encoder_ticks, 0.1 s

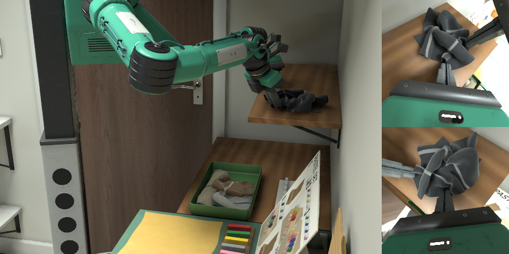R joints 44 72 -55 120 63 -60 23, 552 -340 1157, 47 21 -86, 42 -91 0, 2. L joints 41 -7 -47 85 41 -73 -16, 586 -232 1157, 21 -67 -71, -96 -29 -1, 2. Torso joints 882. Base. Camera 113 -1744 1629, 12 93 -35, 99 -13 -1
2549,2871,1426,3419,2763,1368,2306,2,2520,1965,1509,3013,2510,1212,1861,2,882,0,0,2048

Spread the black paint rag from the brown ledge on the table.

2548,2869,1424,3415,2764,1368,2304,4,2523,1964,1506,3007,2509,1208,1861,4,882,0,0,2048
